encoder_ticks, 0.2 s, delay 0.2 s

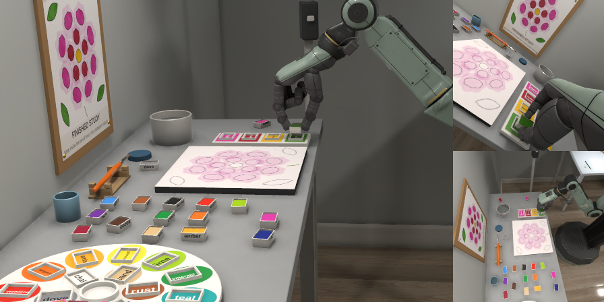R joints 8 10 127 6 -97 -7, 576 -27 48, 4 1 -100, 100 3 4, 8, tips 20 37 148, 21 75 150, 8 54 76, -13 51 68. Torso joints 532. Camera 356 1390 425, 25 -93 -29, -97 -24 -5
2139,2156,3491,2120,940,1974,8,20,37,148,21,75,150,8,54,76,-13,51,68,532

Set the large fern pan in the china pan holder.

2137,2146,3481,2115,961,1977,0,20,45,146,23,66,147,8,54,76,-13,51,68,532
